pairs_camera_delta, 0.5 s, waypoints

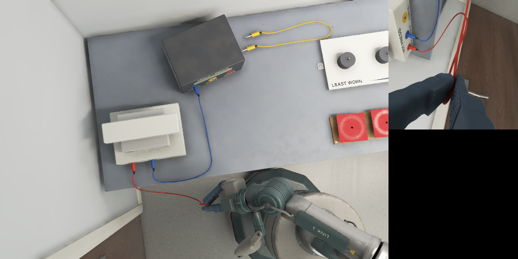R 40 226 1153, -66 24 71, 23 97 -11, 2. Base. Camera 2311, -1 -11 -99

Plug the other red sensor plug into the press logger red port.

position x=+0 y=-2 z=-1 rotation rx=+0.0 ry=-0.1 rz=+0.0 grip=-2 | base forward=+0 left=+0 turn_left=+0.0
